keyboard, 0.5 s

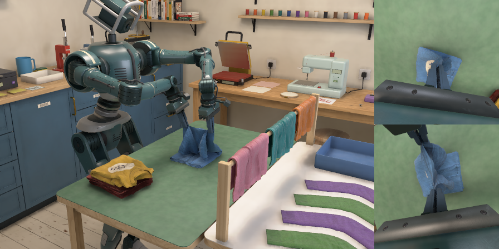R -7 595 1693, 36 93 -7, -52 13 -85, 4. L 110 598 1630, 11 99 9, -52 14 -84, 5. Base. Camera 1534, 0 33 94, 100 0 0

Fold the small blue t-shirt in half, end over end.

R> d10 f1 s5 l2 z2 L> d10 r3 s4 x5
